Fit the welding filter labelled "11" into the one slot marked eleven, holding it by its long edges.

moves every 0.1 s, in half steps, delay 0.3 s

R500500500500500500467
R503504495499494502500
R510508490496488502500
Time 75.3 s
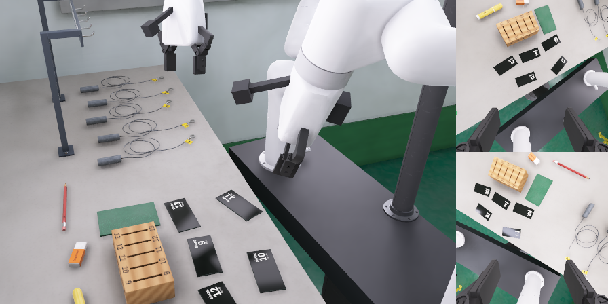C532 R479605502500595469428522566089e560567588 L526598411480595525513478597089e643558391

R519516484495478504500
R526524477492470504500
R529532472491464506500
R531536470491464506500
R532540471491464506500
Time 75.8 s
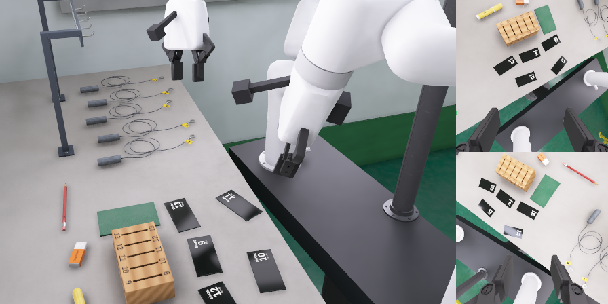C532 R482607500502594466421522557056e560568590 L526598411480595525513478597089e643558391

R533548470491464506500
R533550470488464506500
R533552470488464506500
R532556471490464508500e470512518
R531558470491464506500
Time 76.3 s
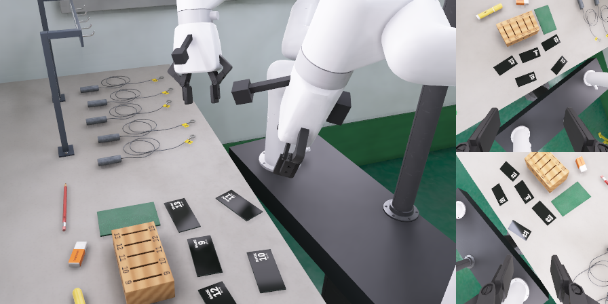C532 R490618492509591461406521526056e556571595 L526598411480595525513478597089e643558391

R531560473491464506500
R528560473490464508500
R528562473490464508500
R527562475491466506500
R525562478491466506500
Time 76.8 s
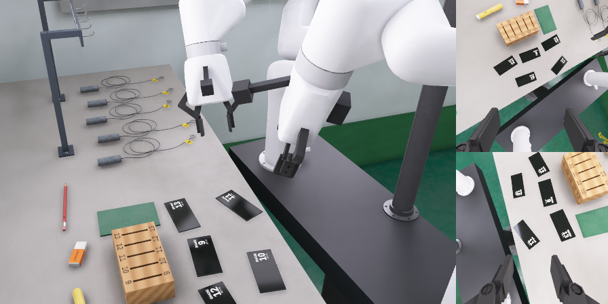C532 R499633484518589458402516492056e548573599 L526598411480595524513478597089e643558391

R524562480488464506500
R521560480488464506500
R520560482491466506500
R515554486491468506500e451492476
R511548491491472506500e456496479
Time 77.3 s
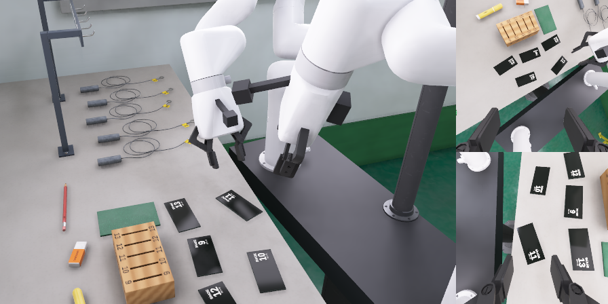C532 R505649478528586457409508458056e537571596 L526598411480595524513478597089e643558391

R506536495494478505500e467498482
R506524495497484505500
R502514497498490503500
hold
hold
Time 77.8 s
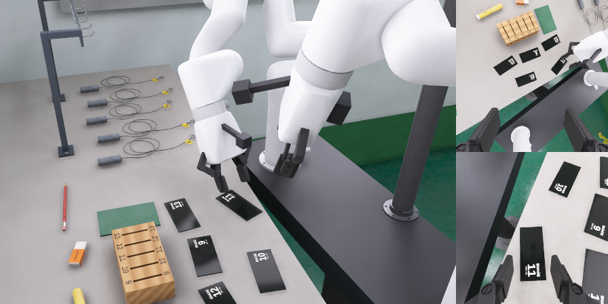C532 R509661475534585460423501436056e525569590 L526598411480595524513478597089e643558391

hold
R501514498
R502530497
R506536495
R505528493
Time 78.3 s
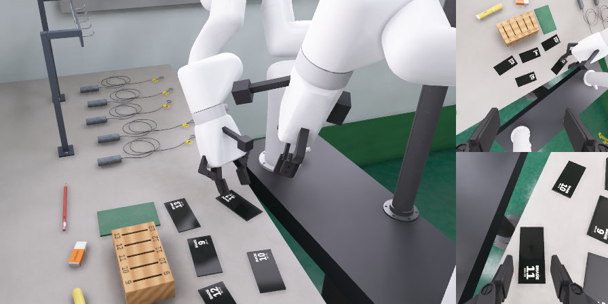C532 R509663474535585460425500434056e523568588 L526598411480595525513478597089e643558391

R504522498
R500514500
hold
R500502500
hold
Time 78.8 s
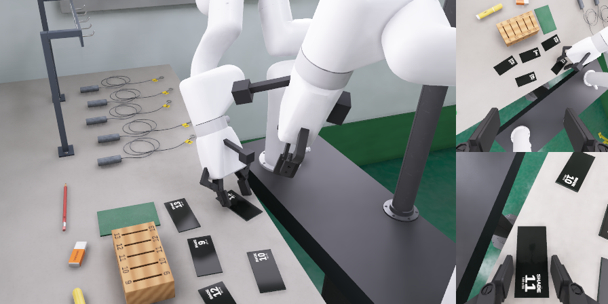C532 R510670473535585460425500434056e520566583 L526598411480595524513478597089e643558391

R500502500
hold
R500500500
R500496500
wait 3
R500500500500500500489
hold
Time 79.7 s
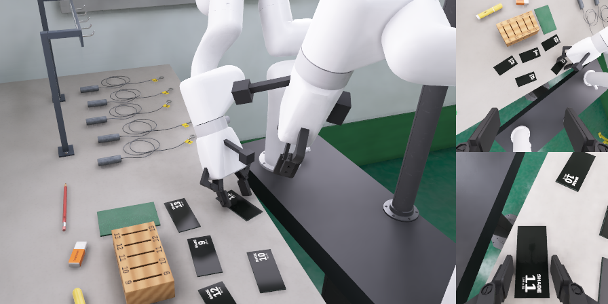C532 R510670473535585460425500434056e520566583 L526598411480595525513478597089e643558391

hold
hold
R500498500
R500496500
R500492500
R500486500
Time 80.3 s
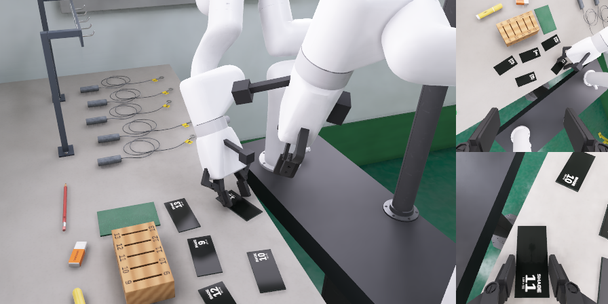C532 R510670473535585460425500434050e520566583 L526598411480595525513478597089e643558391

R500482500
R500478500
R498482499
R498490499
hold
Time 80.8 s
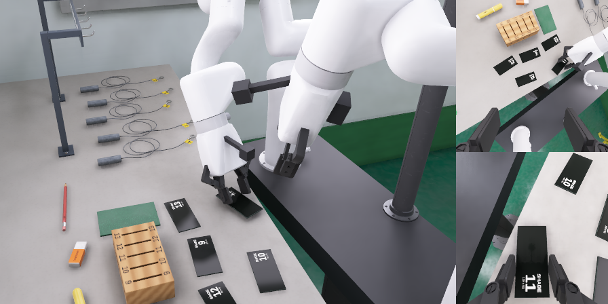C532 R510667473534585460425500434050e521567584 L526598411480595525513478597089e643558391

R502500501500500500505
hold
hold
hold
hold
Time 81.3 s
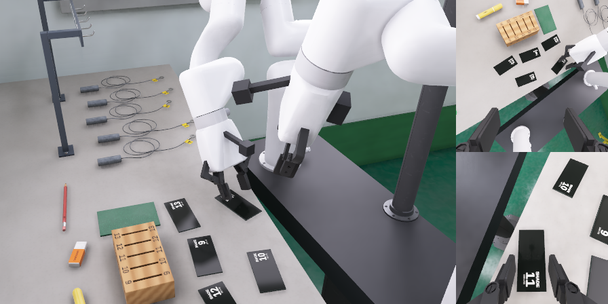C532 R510665473535585460425500434046e522567586 L526598411480595525513478597089e643558391

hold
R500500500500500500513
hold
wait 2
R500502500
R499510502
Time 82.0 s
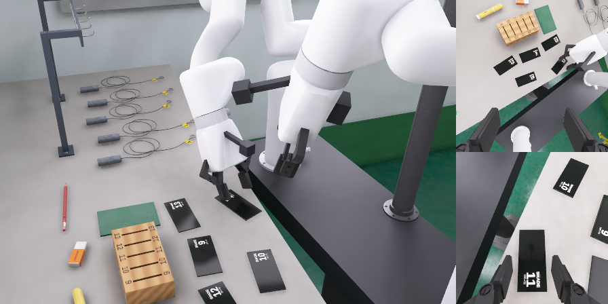C532 R510665473534585460425500434059e522567586 L526598411480595525513478597089e643558391

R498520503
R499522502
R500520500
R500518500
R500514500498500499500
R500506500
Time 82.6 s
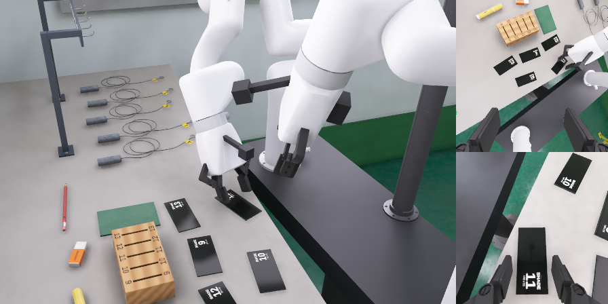C532 R509668474535585460425500434059e521567584 L526598411480595524513478597089e643558391

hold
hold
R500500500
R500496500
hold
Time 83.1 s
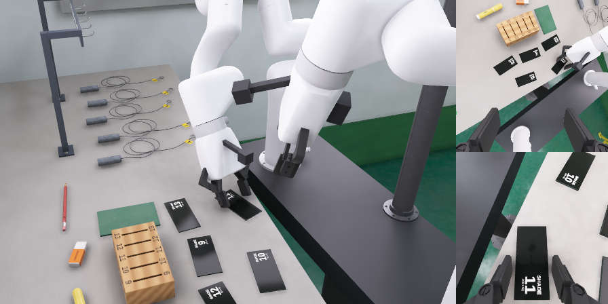C532 R509670474535584460425500434059e519566583 L526598411480595525513478597089e643558391

hold
hold
R500500500500500500485
hold
hold
hold
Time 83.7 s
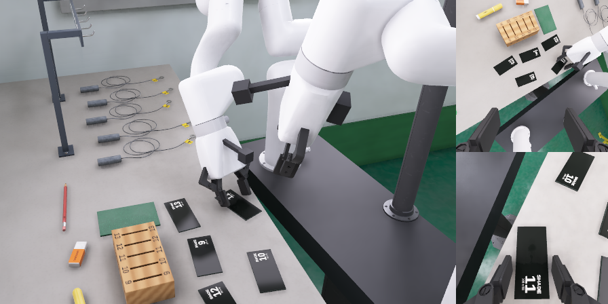C532 R509670474535585460425500434059e520567583 L526598411480595525513478597089e643558391

R500498500
R500496500
R500492500
R500486500
R500482500
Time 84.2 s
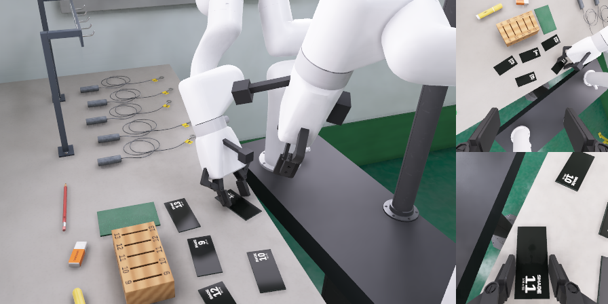C532 R509670474535585460425500434050e520567583 L526598411480595525513478597089e643558391

R500478500
R500480500
hold
hold
hold
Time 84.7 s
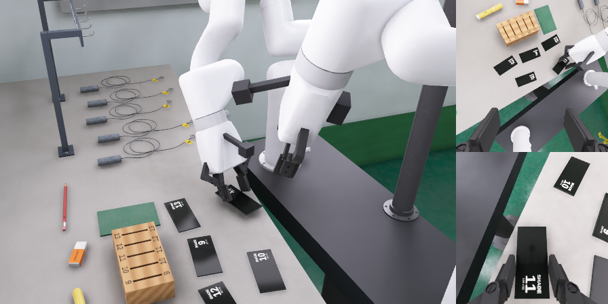C532 R509666474535585460425500434049e522567586 L526598411480595525513478597089e643558391

R498492496504508498500
R495482494507516493500
R491472491510526490500
R490470490510532485500
R488466486510534485500
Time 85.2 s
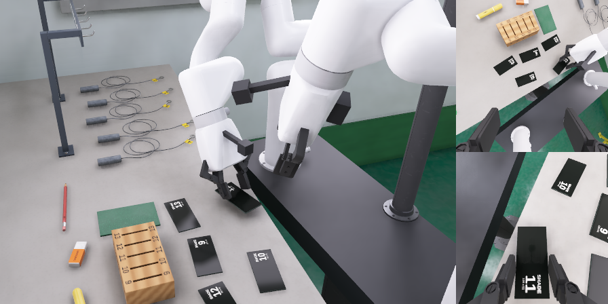C532 R509664473534585460422502437049e523567586 L526598411480595525513478597089e643558391

R486468485513534485500
R486470485513534485500
R484474484511534484500
R481474482510534485500
R482476480511534484500
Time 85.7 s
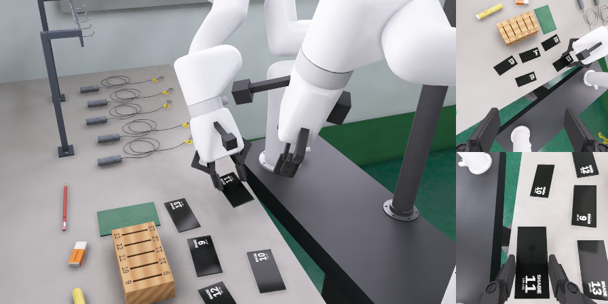C532 R506656470533585459409518463049e527565585 L526598411480595525513478597089e643558391

R482478480510534485500
R479482481511536484500
R480482479511534484500
R477482477509534484500
R477484477509534484500
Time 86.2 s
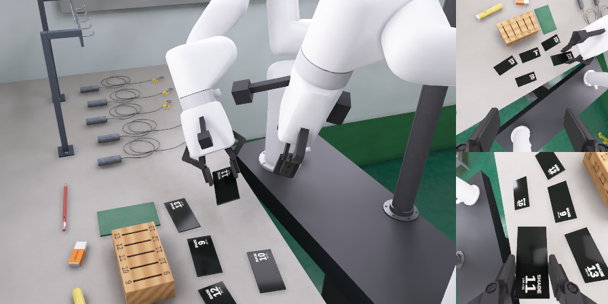C532 R501650466532584457406533495049e529562580 L526598411480595524513478597089e643558391

R477486477509534484500
R478486475510534482500e498490472
R477488477508534481500
R474490474508534481500
R474490474507534483500
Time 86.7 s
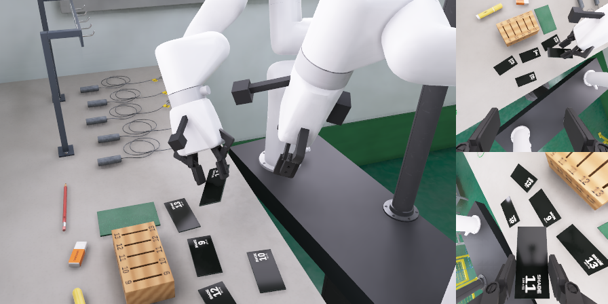C532 R495645459531584454416546527049e531558572 L526598411480595524513478597089e643558391

R475492473507534483500
R474492474508534481500
R475492473507532480500
R474492474507534480500
R474494474507534480500
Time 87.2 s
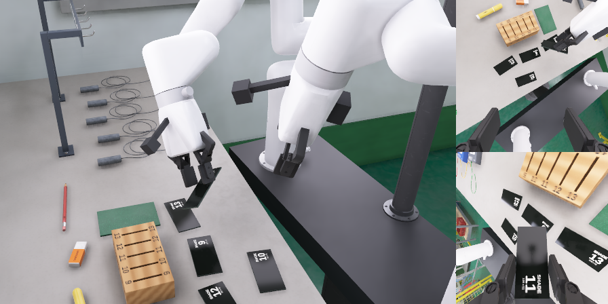C532 R489643453530582451437556555049e531556562 L526598411480595524513478597089e643558391

R473496472507532480500
R473496472505532479500
R475496473506532477500
R474498474506532477500
R474500474504532476500
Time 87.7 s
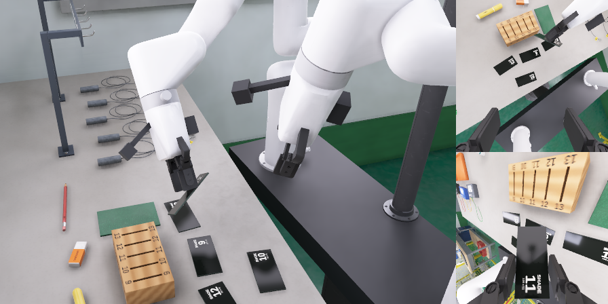C532 R482641446530580447468560573049e533554550 L526598411480595524513478597089e643558391

R476500476503532478500
R474498474504532476500
R477500474504530476500
R476502476503530475500
R477502477503532475500
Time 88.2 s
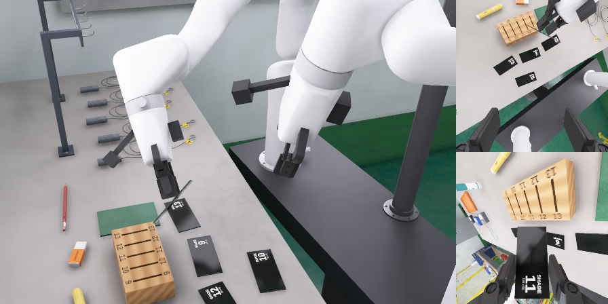C532 R475641439530576442504560580049e536555535 L526598411480595524513478597089e643558391

R477500477503530475500e503514458
R480502479503530475500
R478502480501530474500
R482504480502528472500
R482504480502528472500
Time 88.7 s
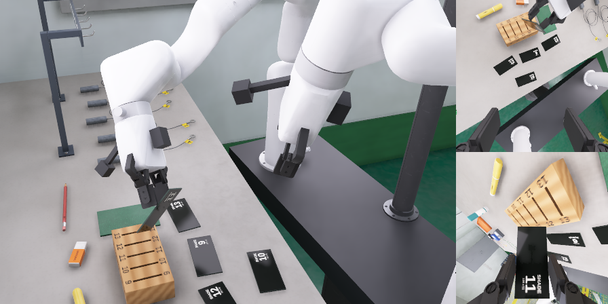C532 R469641432530571436538552576049e537558522 L526598411480595524513478597089e643558391

R483504483502528472500
R484504484501528471500
R488508486501528471500
R488506486501528471500
R488506489501526471500
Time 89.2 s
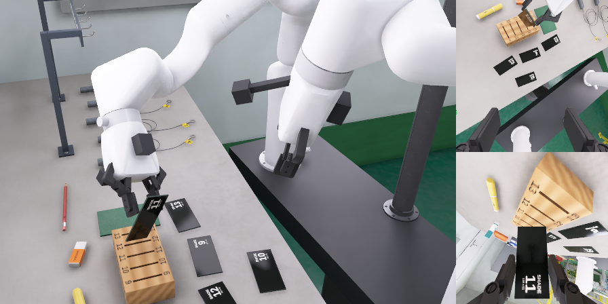C532 R464642428530565430568537563049e535562515 L526598411480595524513478597089e643558391

R492508490502524470500
R495508494501524471500
R495508497500522476500e500506490
R497506498499516480500
R498504499499512484500
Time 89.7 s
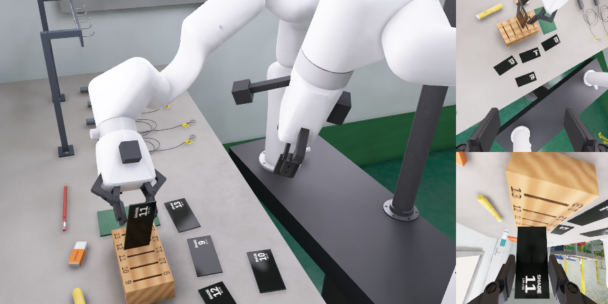C532 R462644424529558424588514545049e533564511 L526598411480595524513478597089e643558391

R498504499501508488500
R501502498500504493500
hold
hold
R499500502
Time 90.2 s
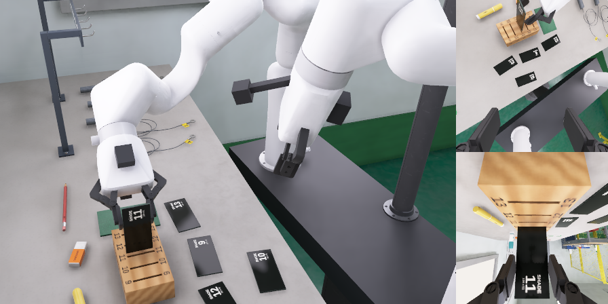C532 R461645424528554421594500534049e532565509 L526598411480595525513478597089e643558391

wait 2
R501502498
R501506498
R503510500
R500508500
R499508502
R500508500
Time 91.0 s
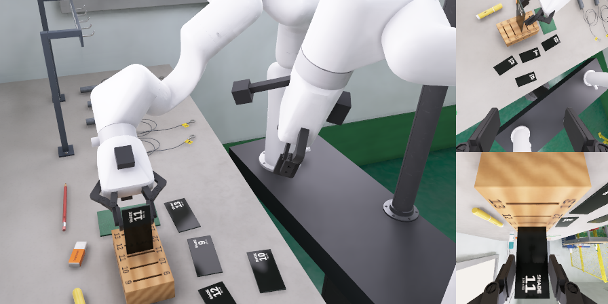C532 R461646424528553420594500533049e532566509 L526598411480595525513478597089e643558391

R500510500
R500512500
R500514500
R502512501
R500512500
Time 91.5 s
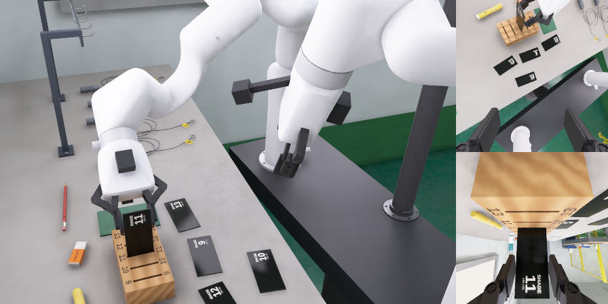C532 R461648424528553420594500533049e532566508 L526598411480595525513478597089e643558391

R499510502500502500500
R500512500
R500510500
R500512500
R500512500
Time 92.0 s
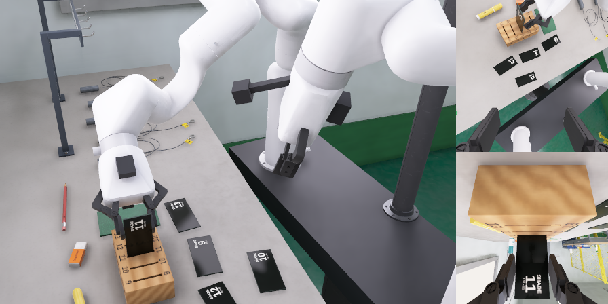C532 R461651424528553420594500533049e531567507 L526598411480595525513478597089e643558391

R500512500
R500512500
R500508500
R500508500
hold
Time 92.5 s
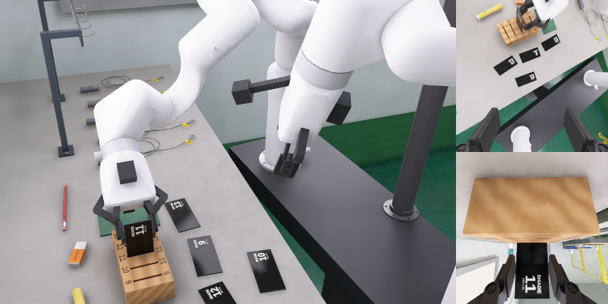C532 R461655424528553420594500533049e530568505 L526598411480595525513478597089e643558391

R500502500
hold
hold
R500502500500500500525
hold
hold
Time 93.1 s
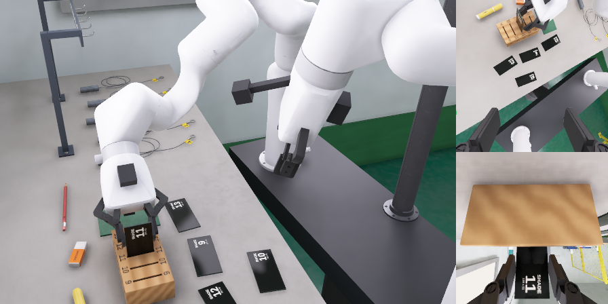C532 R461656424528553420594500533049e530569505 L526598411480595525513478597089e643558391

hold
hold
hold
R498492506502500501500
R494482515
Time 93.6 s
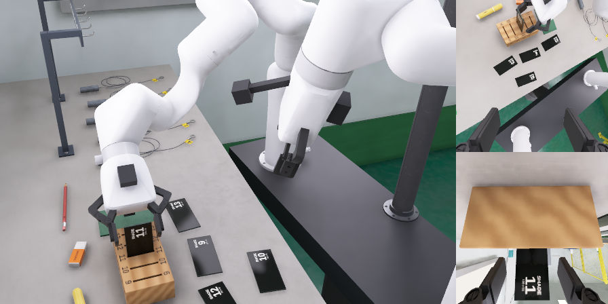C532 R461656424528553420594500533075e530569505 L526598411480595525513478597089e643558391

R488462528506500502500
R486442541512500504500e515474538
R485424543520500507500
R487422540526500508500
R489422529529498511500
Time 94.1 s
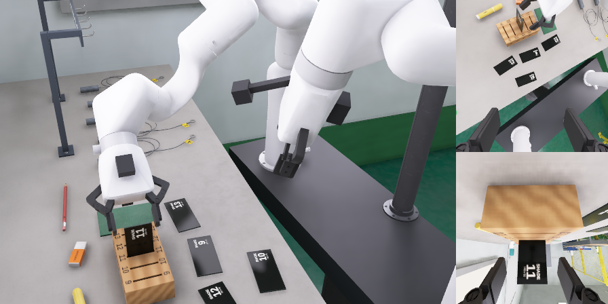C532 R460651428527556422595500533075e531567508 L525598411480595525513478597089e643558391

R490426525531498512500
R492436519530500509500
R495448514526500508500e513496506
R498464506518498505500
R500484503
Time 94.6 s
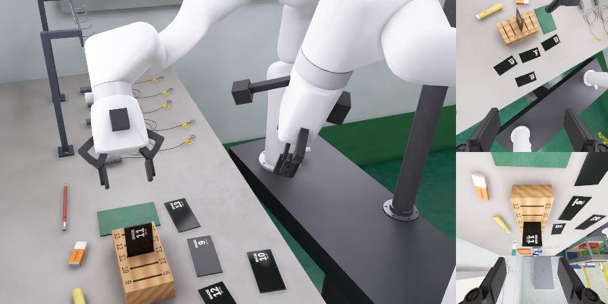C532 R457631437522574437595500533075e536559520 L526598411480595525513478597089e643558391

hold
hold
hold
hold
hold
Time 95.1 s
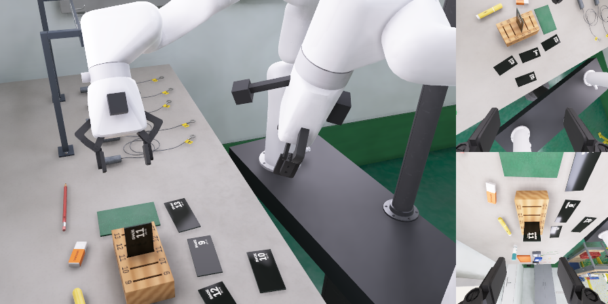C532 R456625439519581445594500533075e538559521 L526598411480595525513478597089e643558391

R501500498
hold
hold
hold
hold
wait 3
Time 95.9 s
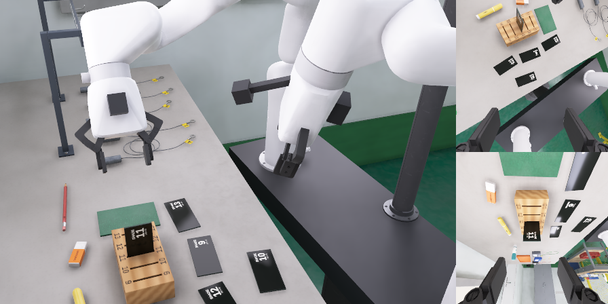C532 R456625438520581445594499533075e538559521 L526598411480595525513478597089e643558391

hold
hold
hold
hold
hold
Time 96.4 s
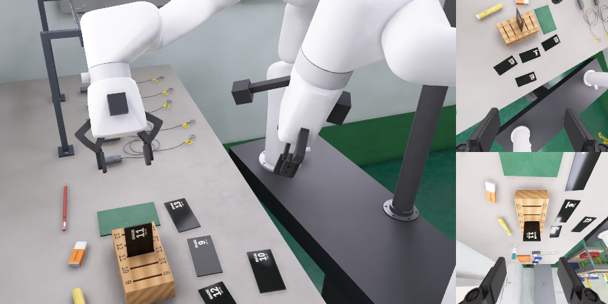C532 R456625438520581445594499533075e538559521 L526598411480595525513478597089e643558391

done
